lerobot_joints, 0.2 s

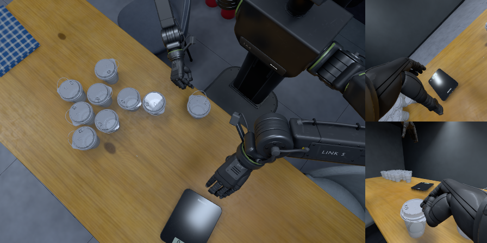R joints 81 89 -120 141 -111 -5 -143, 333 -134 152, -4 77 -64, 89 31 33, 0, tips 18 37 67, 14 40 105, 5 37 63, -8 33 55, -19 33 51. L joints 140 39 -119 104 96 -68 62, 532 146 389, 0 0 -100, -100 0 0, 81, tips 13 10 103, 18 -89 104, 3 -90 105, -11 -90 102, -24 -88 86. Torso joints 663. Camera 618 93 1038, -17 -17 -97, -68 73 -1
{"right_j1.pos": 81.1, "right_j2.pos": 88.6, "right_j3.pos": -119.6, "right_j4.pos": 140.5, "right_j5.pos": -111.2, "right_j6.pos": -5.0, "right_j7.pos": -143.0, "right_grip.pos": 0, "right_thumb_x.pos": 17.8, "right_thumb_y.pos": 37.1, "right_thumb_z.pos": 67.5, "right_index_x.pos": 14.4, "right_index_y.pos": 40.1, "right_index_z.pos": 104.6, "right_middle_x.pos": 5.0, "right_middle_y.pos": 37.0, "right_middle_z.pos": 62.9, "right_ring_x.pos": -8.1, "right_ring_y.pos": 33.4, "right_ring_z.pos": 55.5, "right_little_x.pos": -18.6, "right_little_y.pos": 32.9, "right_little_z.pos": 50.6, "left_j1.pos": 140.2, "left_j2.pos": 38.8, "left_j3.pos": -119.1, "left_j4.pos": 104.0, "left_j5.pos": 95.5, "left_j6.pos": -67.6, "left_j7.pos": 61.5, "left_grip.pos": 100, "left_thumb_x.pos": 12.6, "left_thumb_y.pos": 10.3, "left_thumb_z.pos": 103.3, "left_index_x.pos": 17.7, "left_index_y.pos": -89.0, "left_index_z.pos": 104.3, "left_middle_x.pos": 3.3, "left_middle_y.pos": -89.5, "left_middle_z.pos": 105.2, "left_ring_x.pos": -10.5, "left_ring_y.pos": -90.1, "left_ring_z.pos": 102.1, "left_little_x.pos": -23.7, "left_little_y.pos": -87.9, "left_little_z.pos": 85.7, "t1.pos": 663.2}

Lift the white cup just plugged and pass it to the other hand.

{"right_j1.pos": 75.5, "right_j2.pos": 88.7, "right_j3.pos": -122.8, "right_j4.pos": 138.3, "right_j5.pos": -97.3, "right_j6.pos": -15.9, "right_j7.pos": -151.3, "right_grip.pos": 0, "right_thumb_x.pos": 17.8, "right_thumb_y.pos": 37.0, "right_thumb_z.pos": 67.4, "right_index_x.pos": 14.1, "right_index_y.pos": 40.3, "right_index_z.pos": 104.9, "right_middle_x.pos": 5.0, "right_middle_y.pos": 36.9, "right_middle_z.pos": 63.3, "right_ring_x.pos": -8.1, "right_ring_y.pos": 33.4, "right_ring_z.pos": 55.4, "right_little_x.pos": -18.4, "right_little_y.pos": 32.5, "right_little_z.pos": 50.8, "left_j1.pos": 140.2, "left_j2.pos": 38.7, "left_j3.pos": -119.1, "left_j4.pos": 104.0, "left_j5.pos": 95.5, "left_j6.pos": -67.6, "left_j7.pos": 61.5, "left_grip.pos": 100, "left_thumb_x.pos": 12.6, "left_thumb_y.pos": 10.3, "left_thumb_z.pos": 103.3, "left_index_x.pos": 17.7, "left_index_y.pos": -89.0, "left_index_z.pos": 104.3, "left_middle_x.pos": 3.3, "left_middle_y.pos": -89.5, "left_middle_z.pos": 105.3, "left_ring_x.pos": -10.5, "left_ring_y.pos": -90.1, "left_ring_z.pos": 102.1, "left_little_x.pos": -23.7, "left_little_y.pos": -87.9, "left_little_z.pos": 85.7, "t1.pos": 663.2}
